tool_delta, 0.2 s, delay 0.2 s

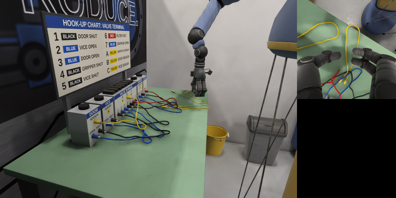R 303 361 1090, 0 100 1, 13 1 -99, 27, tips 0 -26 158, 15 24 160, -15 24 160. Base. Camera 1287, 0 33 94, 100 0 0

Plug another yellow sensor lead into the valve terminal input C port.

R510497537500500499499t500500501i500500500m500500500 B500500500
